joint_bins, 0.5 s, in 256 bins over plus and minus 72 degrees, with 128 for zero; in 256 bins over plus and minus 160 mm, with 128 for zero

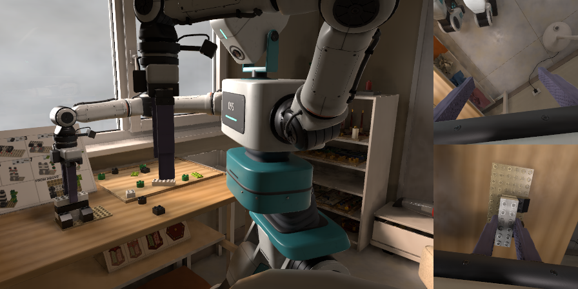R joints 88 24 -92 53 90 -86 1, 611 -216 85, 1 0 -100, -48 88 0, 31. L joints -18 132 42 113 -47 88 -135, 352 261 317, 0 0 -100, 0 100 0, 128. Torso joints 304. Base. Camera 393 811 467, -24 -95 -22, -97 25 0

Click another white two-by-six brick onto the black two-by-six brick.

132 130 130 132 128 124 130 1 129 127 128 129 128 128 129 255 129 128 128 128
